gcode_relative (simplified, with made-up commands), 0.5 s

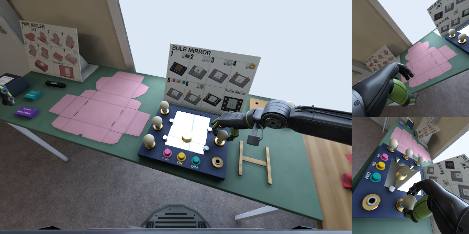R 411 -189 94, 0 0 -100, 61 80 0, 37, tips 16 21 124, 24 72 125, 7 74 125, -10 42 56, -22 42 51. L 360 484 310, 1 -1 -100, -98 19 -1, 45, tips 15 -16 125, 24 -77 125, 6 -77 125, -10 -40 66, -22 -39 59. Base. Head 0 52. Camera 96 2 612, 62 0 -78, 0 -100 0

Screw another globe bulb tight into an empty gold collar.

T1 G91 G1 X0.8 Y1.3 Z0.6 A0.1 B-0.1 C-13.7 S22.0
T1 M100 (thumb) 0.4 -3.1 1.2
T1 M100 (index) 0.0 2.0 0.2
T1 M100 (middle) -0.7 1.0 0.6
T2 G91 G1 X0.0 Y0.0 Z0.0 A0.0 B0.0 C0.0 S44.9
